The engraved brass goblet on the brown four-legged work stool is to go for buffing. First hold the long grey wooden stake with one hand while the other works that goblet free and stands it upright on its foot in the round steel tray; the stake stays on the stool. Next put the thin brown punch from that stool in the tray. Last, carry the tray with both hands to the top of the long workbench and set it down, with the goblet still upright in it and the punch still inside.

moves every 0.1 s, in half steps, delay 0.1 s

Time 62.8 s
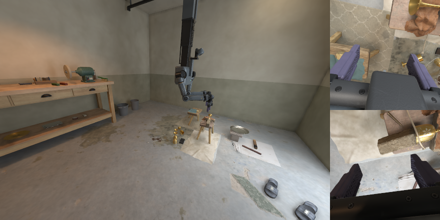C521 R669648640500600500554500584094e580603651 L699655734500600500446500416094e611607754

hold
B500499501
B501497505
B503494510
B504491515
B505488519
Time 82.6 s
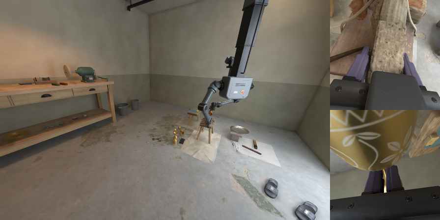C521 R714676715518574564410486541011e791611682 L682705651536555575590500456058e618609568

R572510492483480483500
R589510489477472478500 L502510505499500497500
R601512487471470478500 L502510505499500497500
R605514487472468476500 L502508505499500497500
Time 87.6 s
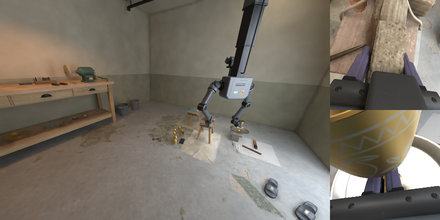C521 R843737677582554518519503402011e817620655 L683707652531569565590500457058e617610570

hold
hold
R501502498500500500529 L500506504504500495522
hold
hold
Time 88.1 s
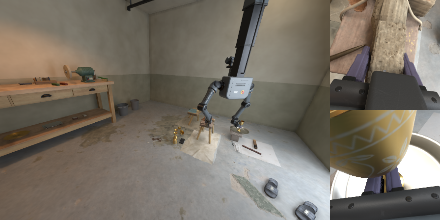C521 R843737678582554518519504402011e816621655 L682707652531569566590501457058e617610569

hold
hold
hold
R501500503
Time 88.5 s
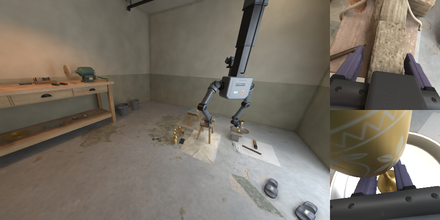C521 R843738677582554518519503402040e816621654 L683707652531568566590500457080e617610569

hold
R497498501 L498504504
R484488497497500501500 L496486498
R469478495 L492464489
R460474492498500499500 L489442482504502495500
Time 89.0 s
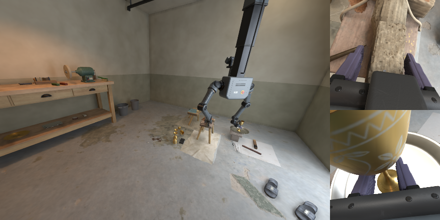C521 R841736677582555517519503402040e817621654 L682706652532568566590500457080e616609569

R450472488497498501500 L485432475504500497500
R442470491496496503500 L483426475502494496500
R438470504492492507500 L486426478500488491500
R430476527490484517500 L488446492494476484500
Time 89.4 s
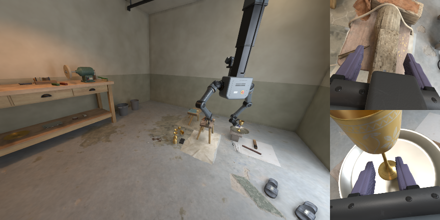C521 R830730675581556518521501402040e821619653 L679691647532566568591498458080e608599565

R423484548488478525500 L489470508490464480500
R422492563487474532500 L491484515487458476500
R423494566487472533500 L491492514485458475500e519506487
R424494559486470535500 L491496514485458475500e521510488
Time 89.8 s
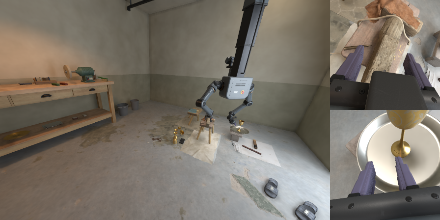C521 R813726684566571524536497407040e825614659 L677683647525567570597482482080e608595560

R425494556488470536500 L491496514485458475500e525512485
R429490553490470535500 L492496512482456476500e526514486
R432486550492470536500 L492498512480458477500e527514489
R436482547494470537500 L491500514480460477500e526514492
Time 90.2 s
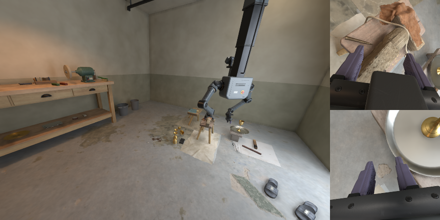C521 R796724697538588528557502418040e828606670 L675682650515572568591464518080e613598558

R438480544495468535500 L491502514480460477500e524516496
R442476539497466536500 L490502511477458478500e522518499
R446474535498466537500 L492502512476460480500
R454470527500466533500 L494506513476460480500
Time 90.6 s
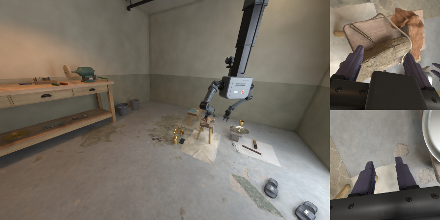C521 R782719707506595530573516434040e833596675 L673682653508580559573455551080e619601556

R460466523503466532500 L492508512474460481500
R466464517503464532500 L491508514473460483500
R472460513504464530500 L491508514473462483500
R480456506506462529500 L493512515470462484500
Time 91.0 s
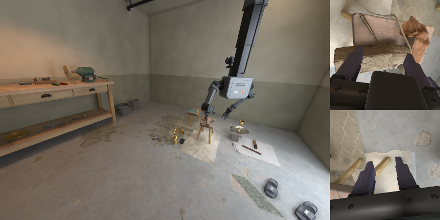C521 R773712712474593528582536456040e838590675 L671683656505590544545459579080e625607558

R485454500507460528500 L491514514468460487500
R495452491507460523500 L492516512468460492500
R501450489508460521500 L493518510469460495500
R504456486509464519500 L494516513470464497500
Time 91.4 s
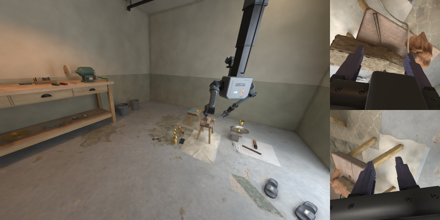C521 R769701712449584520582554483040e844583674 L669686659503597523515476596080e645616560

R501462487508470517500 L492514512472470498500
R498472490506478511500 L491510509480478500500
R497482492503484508500 L494506504487484500500
R499492493
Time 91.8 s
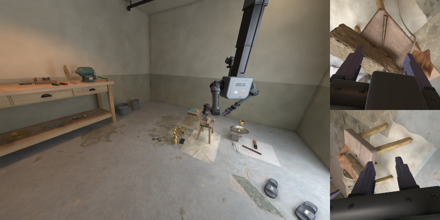C521 R770693709435576511576564506040e848578672 L668690661502600505491496600080e661624569

L500500500
L501500498500500500500
L500500500
R499500502
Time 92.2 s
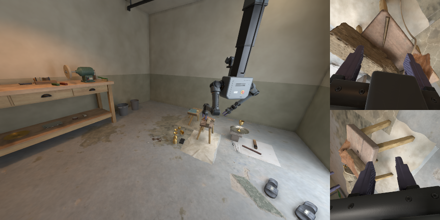C521 R770692708434574509575566508040e849577672 L667690661502600502487499599080e662624571

hold
R498500499
R498502499
hold
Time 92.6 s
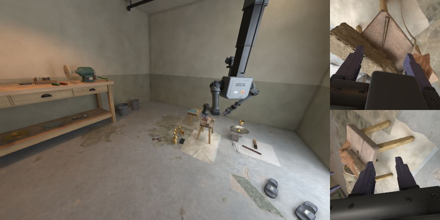C521 R770692708434574509575566508040e849577672 L667690661502600502487499599080e662624571

hold
hold
L494520499500500500460
L486540498499498502460
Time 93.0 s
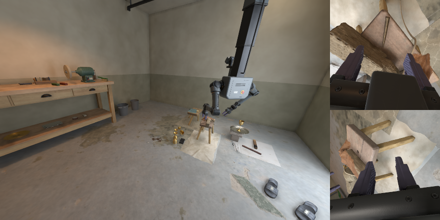C521 R770692708434574509575566508040e848578672 L667690661502600502487499599080e661624571

L479552497499496502460
L478556496499498502500
L482554496499498502500
L487548499499498502461
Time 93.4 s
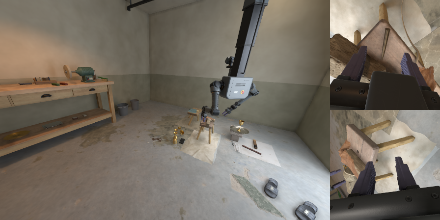C521 R770692708434574509575566508040e848578672 L663702660501600500486500599061e660625572

L494540499
L498536499
L500532500
L500526500
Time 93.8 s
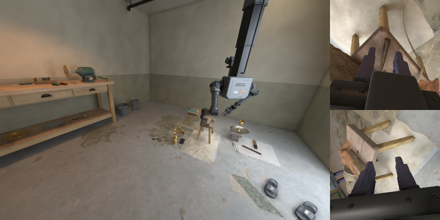C521 R770692708434575509575566508040e848578672 L662711660500600500485500599030e659626575

L498514499
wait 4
L500500500500500500471
hold
hold
hold
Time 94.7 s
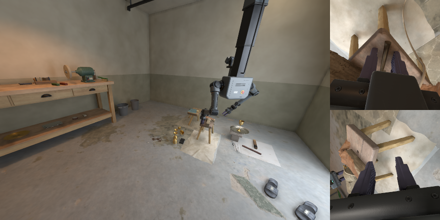C521 R770692708434574509575566508040e848578672 L662714660500600500485500599030e659627576

hold
hold
hold
hold
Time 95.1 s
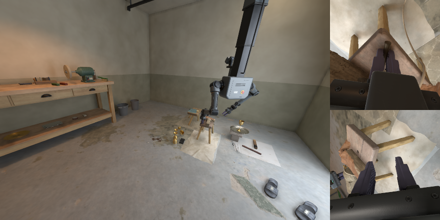C521 R770692708434574509575566508040e848578672 L662714660500600500485500599009e659627576

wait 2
L500488500
L500464500
L500440500
L500424500
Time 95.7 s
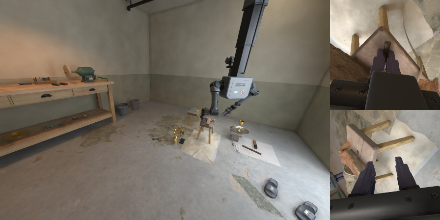C521 R770692708434574509575566508040e848578672 L661708660500600500485500599009e659626574

L503416499
L508412502499502502500
L532428506504514506500
L569460508513532510500
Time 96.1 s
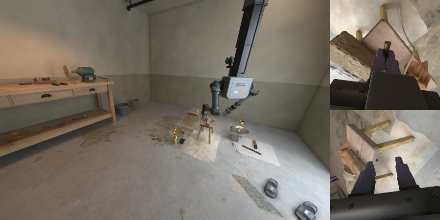C521 R770692708434574509575566508040e848578672 L663690661499600501487499599009e661624570

L592486506515544509500
L597496501514550504500
L598500502512552497500
L599502500511554492500
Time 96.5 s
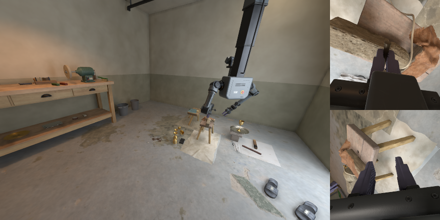C521 R769692708434574509575566508040e848578672 L683686662495599513521488597009e633623581

L593502499508552488500
L580502498507546485500e519512516
L563500498506538487500e521510507
L539500501504528491500e521508497
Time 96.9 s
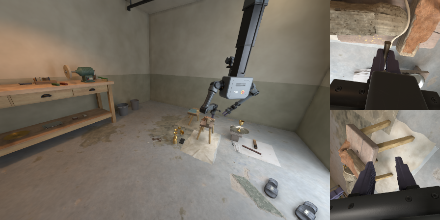C521 R770692708434575509575566508040e848578672 L702686661509598519553479582009e631625589

L526500501502518492500e517506492
L512500499e507502499
Le501500498
R498500499
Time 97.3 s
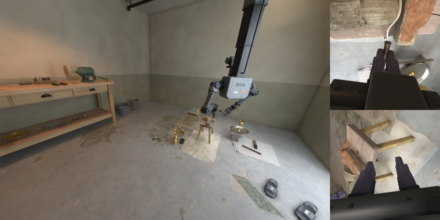C521 R770692708434575509575566508040e848578672 L706686662516597519561475575009e634626589

hold
B501500499
B503499493
L501500503 B506498485
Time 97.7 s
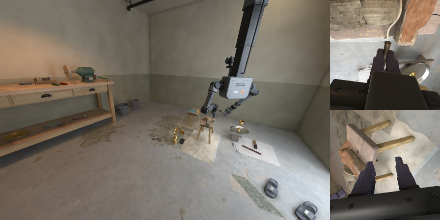C521 R770692708434574509575566508040e848578672 L706686662516597519561475575009e635626589

B510497476
B514496468
B517495461
B519494454
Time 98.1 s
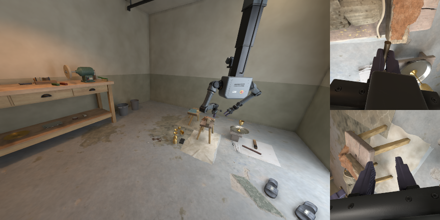C521 R779692709435575515575566502040e853578667 L712686668517597517567475570009e634626599

B522493447
B525492440
B527491435
B529490431
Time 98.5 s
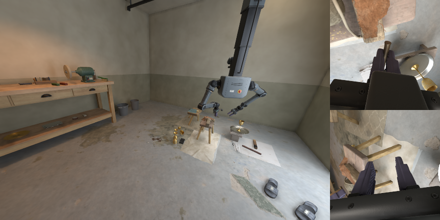C521 R798692709438575526575566489040e863578655 L724686680520597514578475557009e636626624

B530490427
B531489424
B532489422
B533489420
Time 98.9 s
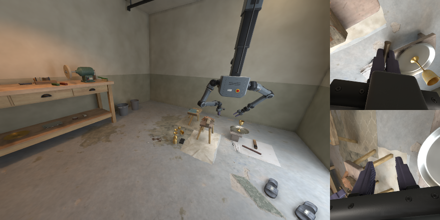C521 R822692703446575539570566472040e874578637 L744686692523597509589476538009e645626657

B533489420
B533488421
B532489423
B531489425
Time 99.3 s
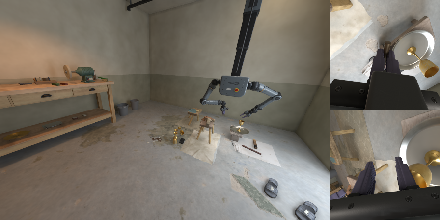C521 R847692692457574551561566455040e880578614 L768686700524597503596475514009e664626691

B530490428
B528491432
B526492437
B524492442
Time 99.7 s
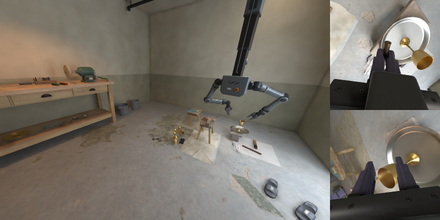C521 R865692676470575559550566443040e880578592 L791686701524597498597475493009e687626716

B521493449
B518494456
B516495463
B513496470
